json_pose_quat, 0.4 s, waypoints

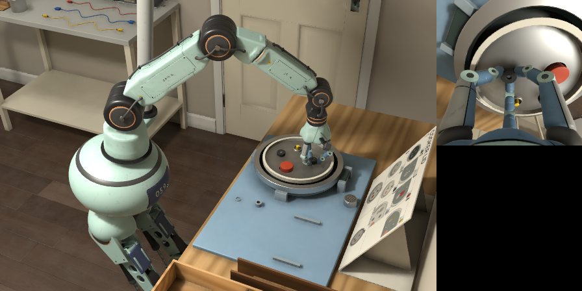R 526 206 921, -1 0 -100, -99 -13 1, 20, tips 0 -19 145, 15 10 145, -15 10 146. Base. Camera 844 -1206 2045, -34 73 -60, 92 40 -3
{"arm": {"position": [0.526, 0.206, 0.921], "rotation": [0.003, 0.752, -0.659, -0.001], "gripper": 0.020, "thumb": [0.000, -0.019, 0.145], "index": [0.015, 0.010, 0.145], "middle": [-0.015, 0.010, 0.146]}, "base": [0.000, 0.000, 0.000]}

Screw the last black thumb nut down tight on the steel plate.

{"arm": {"position": [0.526, 0.206, 0.922], "rotation": [0.001, 0.492, -0.871, 0.001], "gripper": 0.005, "thumb": [0.000, -0.001, 0.136], "index": [-0.008, -0.005, 0.129], "middle": [0.008, -0.006, 0.130]}}
